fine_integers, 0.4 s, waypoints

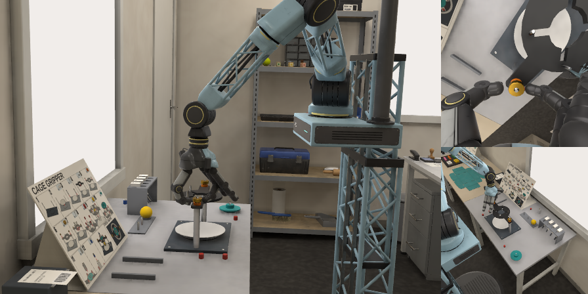R 540 330 155, 1 0 -100, -85 -52 -1, 39, tips 0 -32 158, 30 125 157, 0 30 160, -30 123 159. Base. Camera 515 1873 574, -3 -99 -15, -100 2 3
54004,33004,15547,-27351,15373,-182,3933,0,-3242,15784,3034,12507,15660,0,3021,16018,-3034,12268,15886,0,0,0

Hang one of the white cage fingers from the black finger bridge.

56785,28299,18770,-28894,12180,-207,4522,0,-3542,15784,3034,12483,15693,0,3321,16018,-3034,12553,15610,10,0,-5
